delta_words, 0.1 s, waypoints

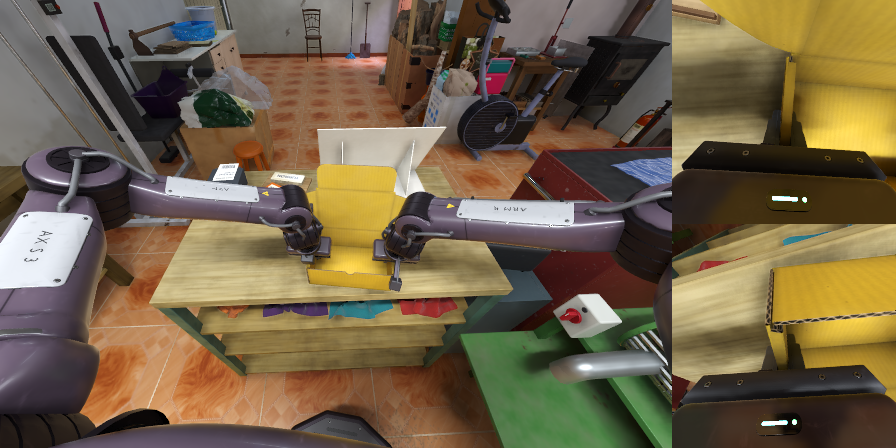R 154 571 408, 5 91 41, -99 1 11, 9. L -64 580 431, 5 92 39, 99 -1 -11, 9. Base. Head 9 46. Camera 606, 0 72 69, 100 0 0

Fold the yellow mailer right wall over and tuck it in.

R left 2 up 6 away 2 tipleft 1 close 4 L tipaway 2 close 9 B500500500 E499500
